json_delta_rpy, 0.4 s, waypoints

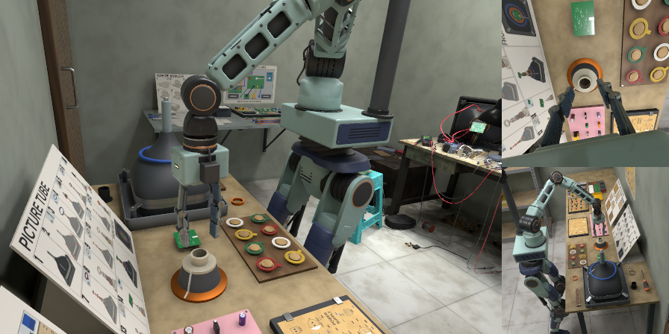R 489 239 122, -1 0 -100, -99 -13 1, 55. Base. Camera 674 794 480, -44 -83 -34, -89 45 6

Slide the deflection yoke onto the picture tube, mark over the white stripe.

{"arm": {"position": {"x": 1.3, "y": 2.7, "z": -45.9}}}
